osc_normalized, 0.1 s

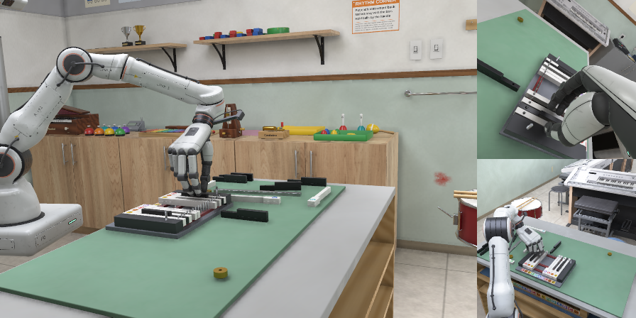R 626 76 75, 4 -5 -100, -31 -95 4, 25, tips 21 40 177, 34 87 178, 9 87 178, -14 57 93, -31 55 84. Base. Camera 999 -1211 387, -19 97 -17, 98 18 -4

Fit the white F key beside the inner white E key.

[0.000, -0.001, 0.028, 0.000, 0.000, 0.000, 0.68, -0.001, 0.019, -0.001, 0.000, 0.000, 0.000, 0.000, 0.000, 0.000, 0.000, 0.000, 0.000, 0.000, 0.000, 0.000, 0.000, 0.000, 0.000]
